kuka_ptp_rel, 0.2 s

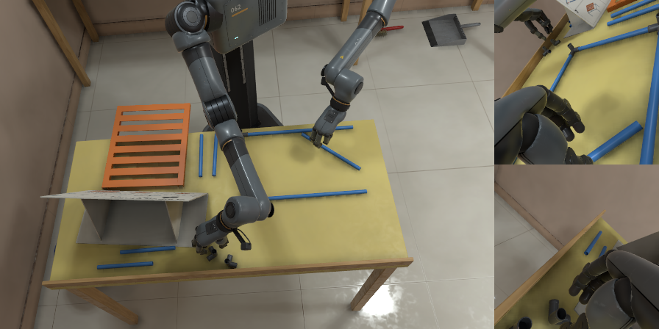R joints 47 12 26 44 -42 -98 96, 606 -493 852, 0 1 -100, -41 -91 -1, 34, tips 17 21 124, 26 72 125, 6 72 125, -13 40 67. L joints 60 59 -84 118 65 -35 4, 479 24 837, 1 0 -100, -30 95 0, 29, tips 17 -24 124, 26 -70 124, 6 -70 125, -13 -40 66. Torso joints 652. Base. Camera 1050 -575 2051, -45 23 -86, 55 83 -6

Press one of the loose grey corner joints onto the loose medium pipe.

R: PTP_REL {A1 0.06, A2 0.36, A3 -0.11, A4 -2.64, A5 0.44, A6 1.94, A7 1.53}
R: GRIP(34.7)
L: PTP_REL {A1 -1.21, A2 -0.75, A3 -0.58, A4 -1.21, A5 -0.80, A6 1.15, A7 -0.93}
L: GRIP(29.6)
